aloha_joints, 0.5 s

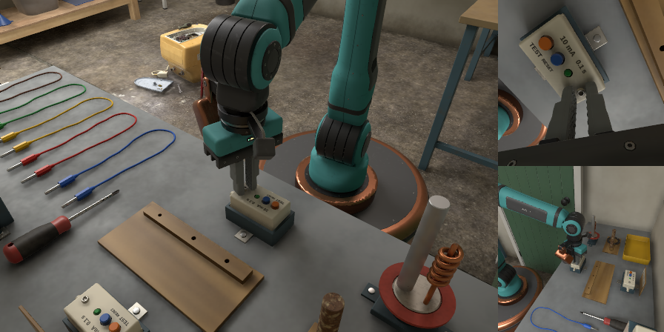R joints 10 -3 111 0 72 117, 601 -93 69, 0 0 -100, 80 -60 0, 13. Camera 1032 87 497, -71 -29 -64, -36 93 -1
[0.169, -0.059, 1.936, -0.002, 1.264, 2.041, 0.12]

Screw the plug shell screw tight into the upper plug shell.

[0.168, -0.060, 1.936, -0.004, 1.264, 0.743, 0.11]
